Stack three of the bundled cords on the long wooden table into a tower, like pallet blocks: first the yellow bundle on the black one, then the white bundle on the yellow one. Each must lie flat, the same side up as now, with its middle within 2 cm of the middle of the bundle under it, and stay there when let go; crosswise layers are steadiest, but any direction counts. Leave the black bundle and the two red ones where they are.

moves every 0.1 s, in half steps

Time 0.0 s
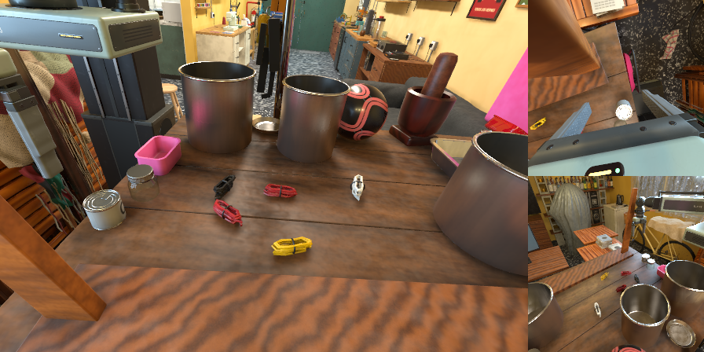C535 R415555326499600500401499516110e405488349

R500500500500500500460
R511500506500492500460
R530500514501482502460
R555500522501466502500
R580500531501450502500
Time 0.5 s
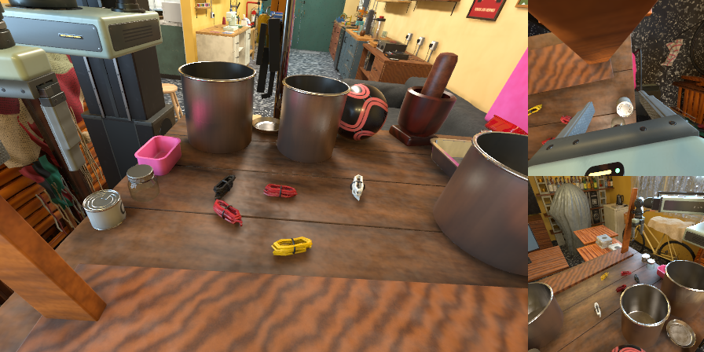C535 R424555330498600500400498496080e412488352

R597500535502440504466
R609500537503434503500
R613500533503432503500
R613500526503432503500
R613500522503434503500
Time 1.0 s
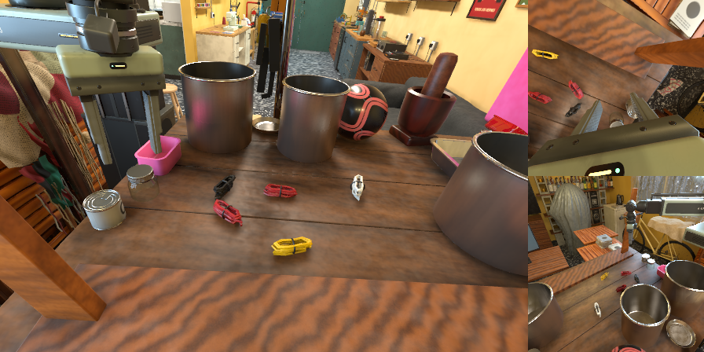C535 R454555339493600500423495437062e439488358

R614500517503436503500
R614500513505438502500
R614500509505440502500
R616500503503442503500
R617500501503442503500
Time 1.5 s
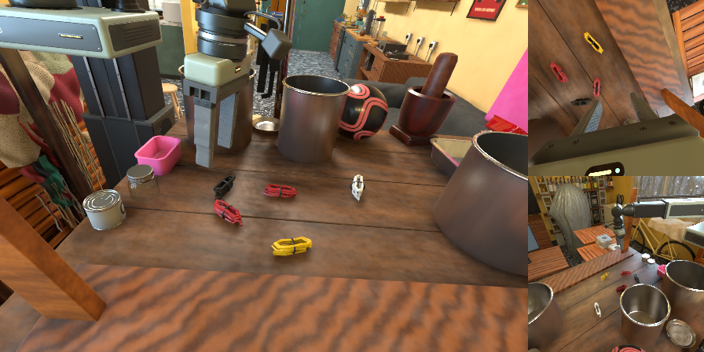C535 R487554341489599499472496404062e471488359

R615500495503444503500
R614500491503448503500
R606500488505452502500
R589498489504460500500
R563498489503472501500
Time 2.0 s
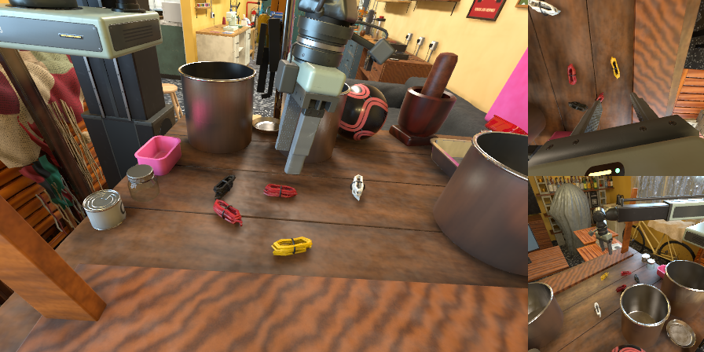C535 R515554339486599497517500401062e502488356

R540500492500482500500
R523500497500490500500
R508500499
hold
hold
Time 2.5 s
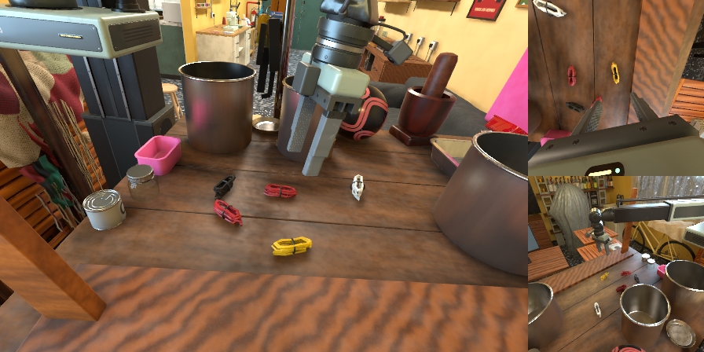C535 R519554338486599497523500403062e508488355

hold
R500504500
R500512500e498512501
R500526500e498526501
R500538500e497538499
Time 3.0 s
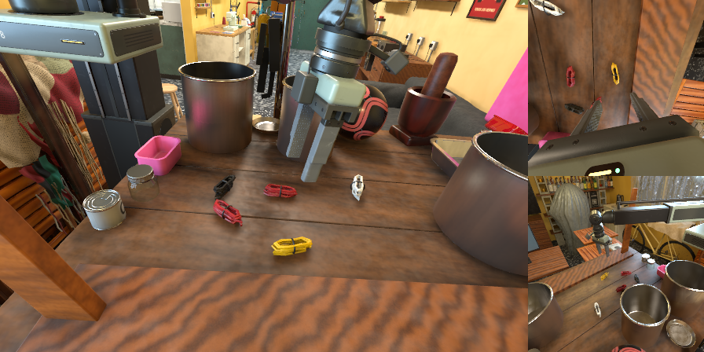C535 R519558338486599497523500403062e508491355

R500548500e496542500
R500556500e493544499
R500556500e494542500
R500556500e496542500
R500554500e497542499
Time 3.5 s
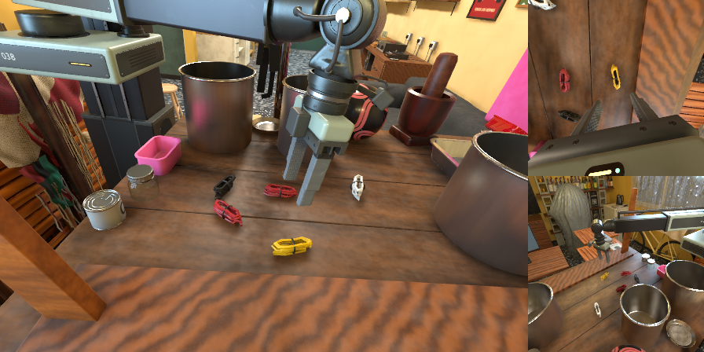C535 R519571338487599497523500403062e507503355

R498556501e496542500
R498554501e498542501
R500554500e498542501
R502556499e497542499
R500556500e497542499
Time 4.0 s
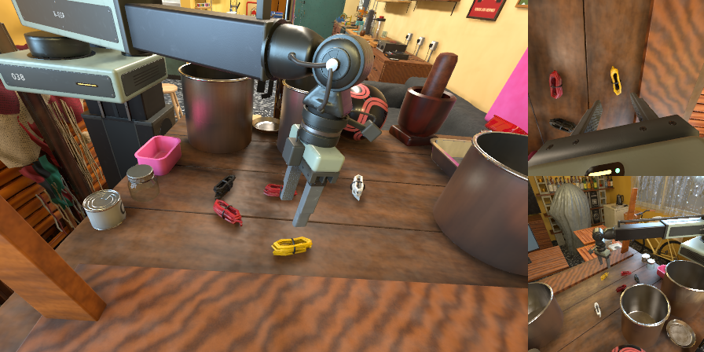C535 R519584338487599497523500403062e507516355

R500554500e498542501
R500552500e498542501
R500544500e501542502
R500530500e501530502
hold
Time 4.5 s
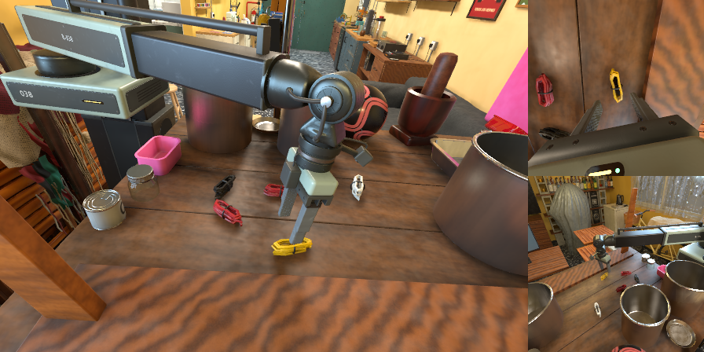C535 R519594338486599497523500403062e508527355

hold
hold
R500500500
hold
R500502500
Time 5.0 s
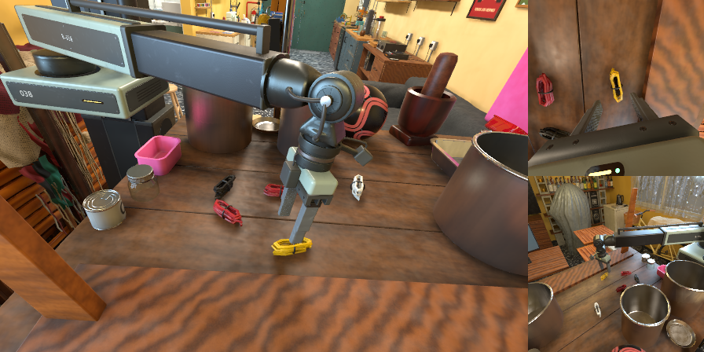C535 R519593338486599497523500403062e508527355

R500510500e498510501
R500526500e498526501
R500542500e496538500
R500550500e496544500
R500552500e496544500
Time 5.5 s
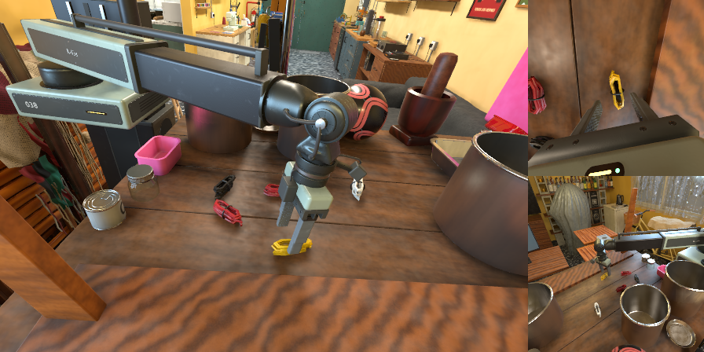C535 R519603338486599497523500403062e507535355

R500546500e498542501
R500536500e500536500
hold
hold
hold
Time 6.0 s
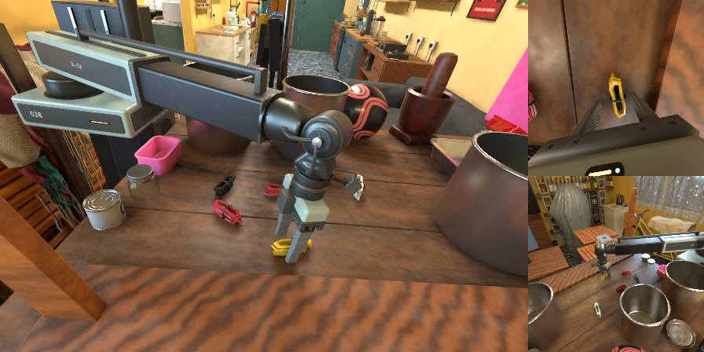C535 R519608338486599497523500403062e508542355

R507500497499502498500
R515500494499502498473
R516500496500502500500
R512500497
hold
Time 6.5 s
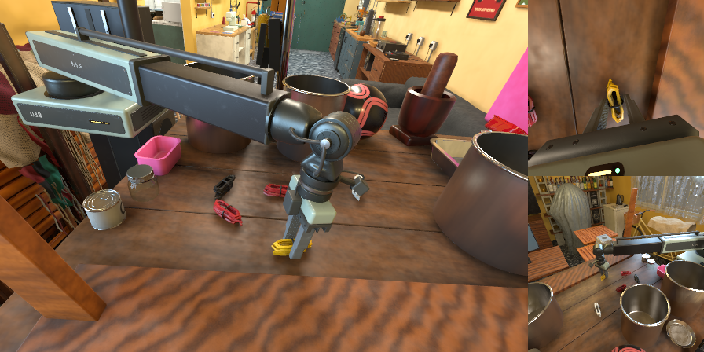C535 R522609337487599497522500402035e510542354

hold
R500500500500502500465
hold
hold
hold
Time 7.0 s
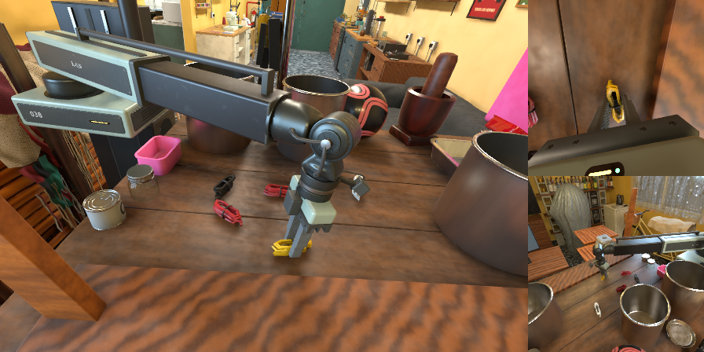C535 R522609337487599497521500402026e511542354

hold
hold
R500496500
R500482500e501482502
R500464500e501466502
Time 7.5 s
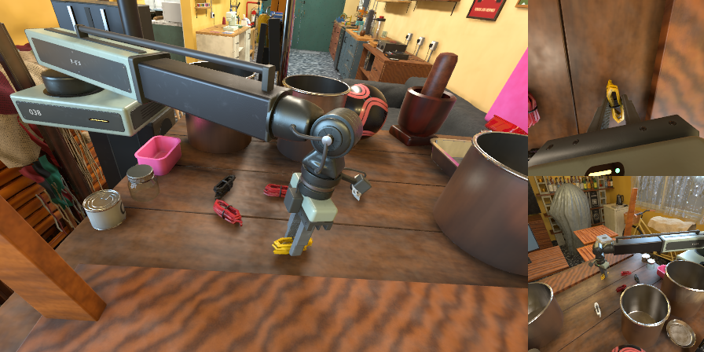C535 R522606337486599497521500402026e511541354

R500452500e501456502
R500450500e501456502
R500452500e501456502
R498462501e499462503
R498480501e498480501
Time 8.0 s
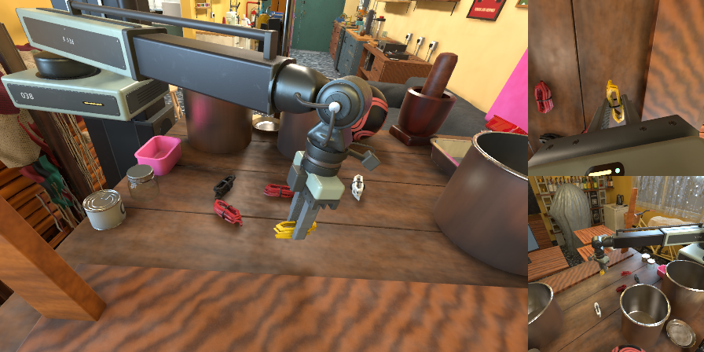C535 R522594337486599497521500402026e511529354

hold
hold
R488500514500504500500
R472500531500512500500
R455498553500520500500
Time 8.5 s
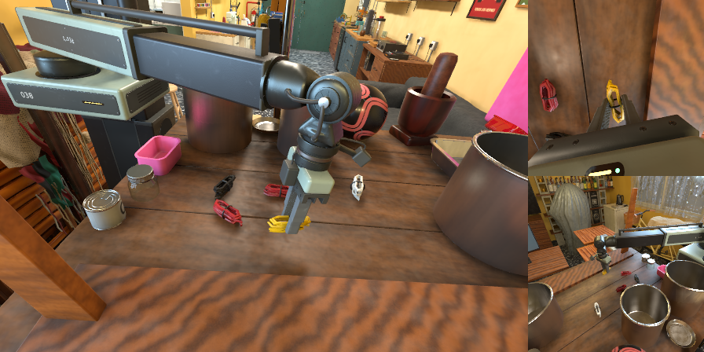C535 R518595342487599498514499401026e507528357

R442498570500526500500
R434498580500530500500
R429500584501532502500
R429500584503534501500
R429500584503534501500
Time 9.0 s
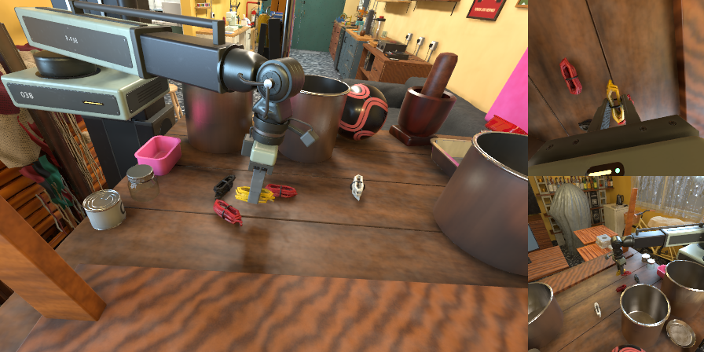C535 R499595365487599501484499401026e488528376

R427498585503532501500
R431500583501532502500
R440500573501528502500
R449500560503522501500
R466500543503516501500
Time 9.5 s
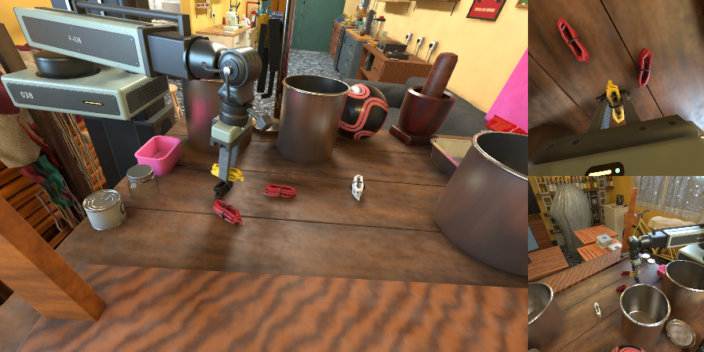C535 R482595384488599505459499409026e470528393

R480500526500510500500
R491498510500506500500
hold
hold
hold
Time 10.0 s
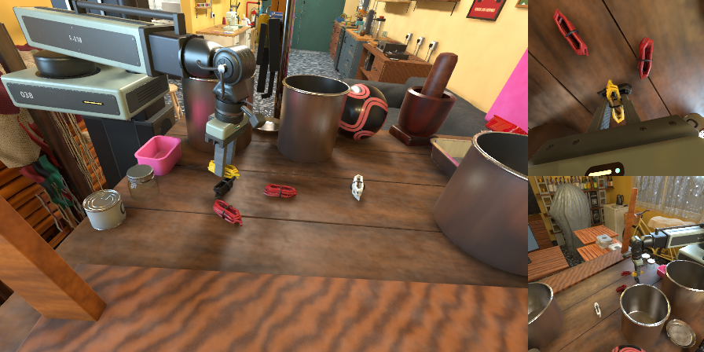C535 R480594386488599505456499410026e467528395

R500502500
R500510500e500512500
R500524500e500524500
R500532500e500532500
R500528500e502528499
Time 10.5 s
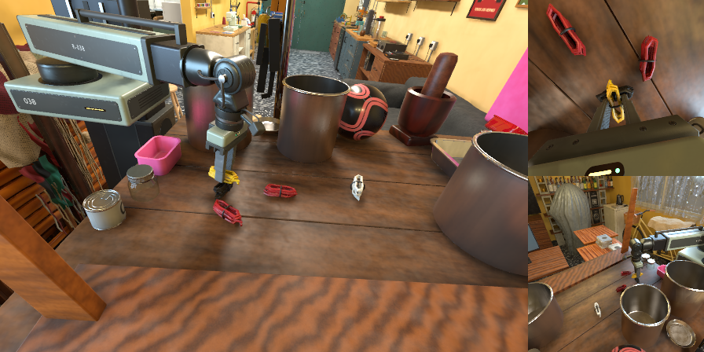C535 R480600386488599505456499410026e467532395

R500514500e500514500
hold
hold
R500502500500500500536
hold
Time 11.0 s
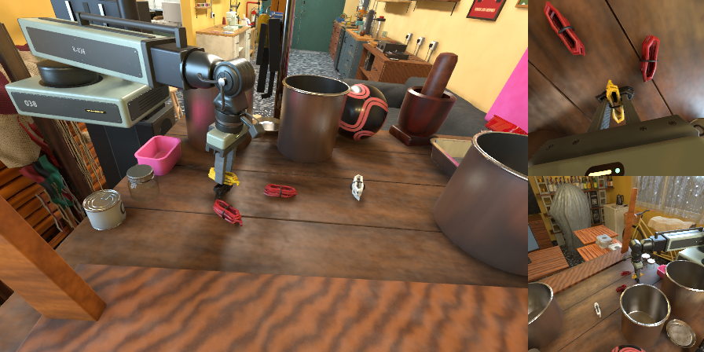C535 R480600387488599505456499410027e467534395

hold
hold
hold
hold
hold
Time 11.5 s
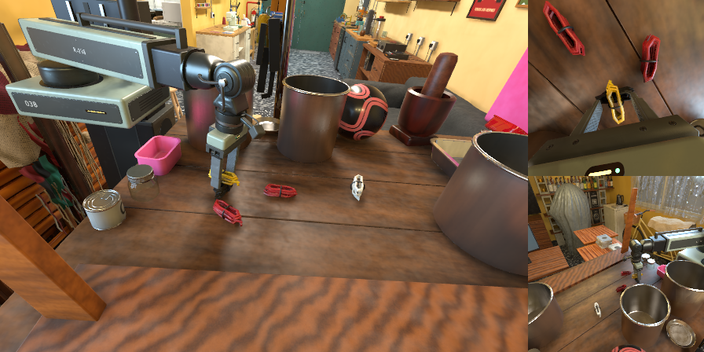C535 R480601387488599505456499410062e466534396

hold
R500496500
R500484500e501484497
R500468500e501468497
R500458500e501460497
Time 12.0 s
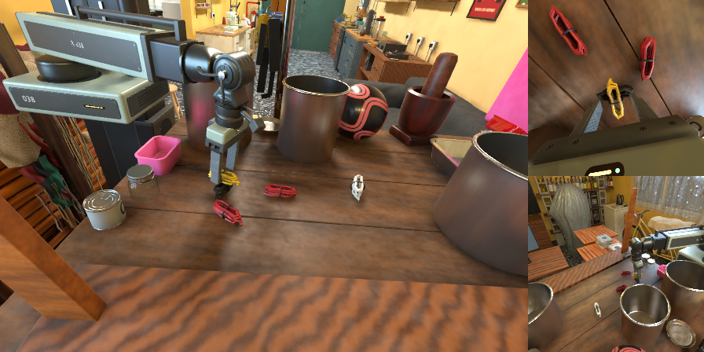C535 R480596387488599505456499410062e466531396

R500460500e501460497
R500472500e501474497
hold
hold
hold
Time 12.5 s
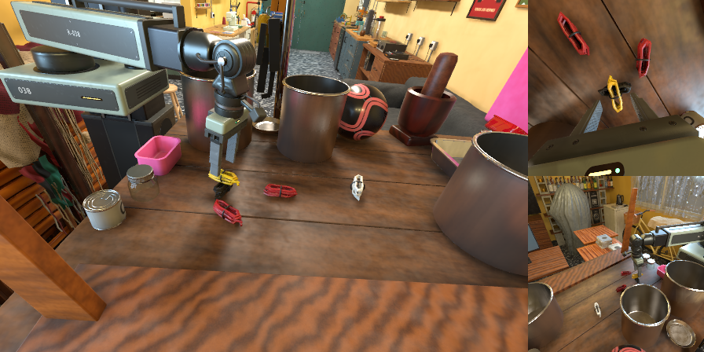C535 R480591387488599505456499410062e466525395

hold
R520500500500508500500
R546500500499516498500
R574502501498528496500
R597502503498538494500
